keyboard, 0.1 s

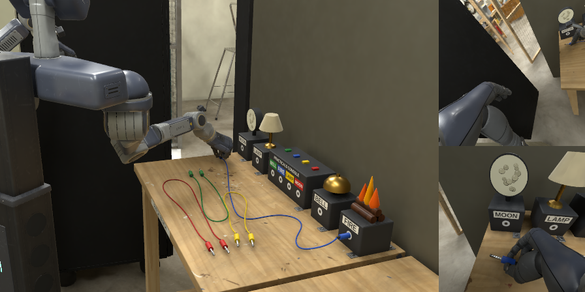R 18 647 1742, -7 86 50, 100 3 9, 1, tips 15 35 124, 16 59 126, 7 44 68, -10 40 61, -21 40 55. L -540 333 1673, 0 100 0, -51 0 -86, 96, tips 15 12 123, 21 -106 124, 4 -106 125, -13 -107 122, -28 -104 102. Base. Camera 676, 1 33 94, 100 -2 0

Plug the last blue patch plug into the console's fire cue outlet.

R> a1 r11 s10 e3 x1 thumb 0 -1 1 index 0 2 1 ring 0 1 -1 little 0 1 -1
